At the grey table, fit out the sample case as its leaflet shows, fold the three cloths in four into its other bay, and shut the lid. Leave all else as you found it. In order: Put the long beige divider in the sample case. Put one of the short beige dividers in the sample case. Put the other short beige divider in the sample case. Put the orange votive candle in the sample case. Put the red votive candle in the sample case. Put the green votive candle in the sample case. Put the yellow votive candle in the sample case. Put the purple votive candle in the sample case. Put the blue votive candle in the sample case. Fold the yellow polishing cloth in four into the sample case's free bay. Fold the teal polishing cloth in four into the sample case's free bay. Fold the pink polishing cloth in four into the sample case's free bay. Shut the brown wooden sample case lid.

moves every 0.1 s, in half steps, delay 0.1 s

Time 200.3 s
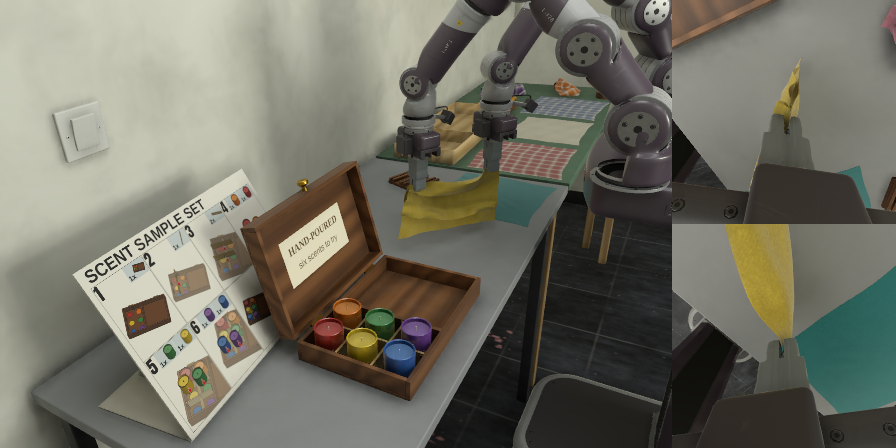C526 R582624558500600499460501591002e628514563 L535624536500600499459501591003e579518514

R502500537502524500500 L487498577502524500500
R503500535500522500500 L488500575502522500500
R503498531500520500500 L488500565502520500500
R503498525500518500500 L491498553502518500500
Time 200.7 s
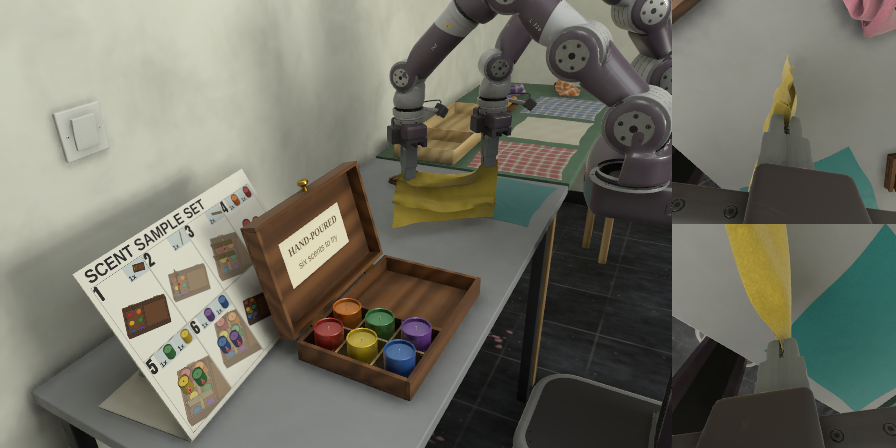C526 R582625566500600499476501597002e628514567 L532624552500600499476501597003e577524522

R502498517500512500500 L494498538502512500500
R502500511500508500500 L497500524500508502500
R502508498 L501508504
R505518485 L503518486500502500500
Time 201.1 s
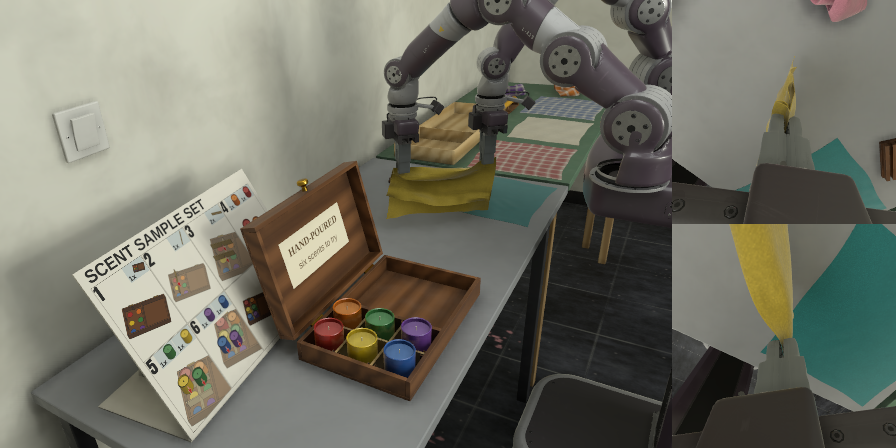C526 R583625569500600499483501599002e628514568 L530624559500600499483501599003e577527525

R507530469 L506530471
R508538461 L506536460
R507542459 L507540459
R507542459 L507542459
